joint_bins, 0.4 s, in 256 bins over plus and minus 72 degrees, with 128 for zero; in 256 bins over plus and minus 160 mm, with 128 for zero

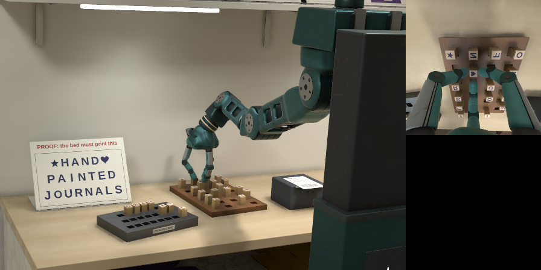R joints 5 59 39 37 -83 111, 683 11 61, 0 0 -100, -44 -90 0, 24, tips 0 -20 152, 18 10 152, -18 10 153. Torso joints 623. Base. Camera -1148 892 649, 88 -42 -22, -42 -90 5

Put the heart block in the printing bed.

128 128 122 129 133 124 43 128 128 128 128 128 128 128 128 128 128 128 128 128
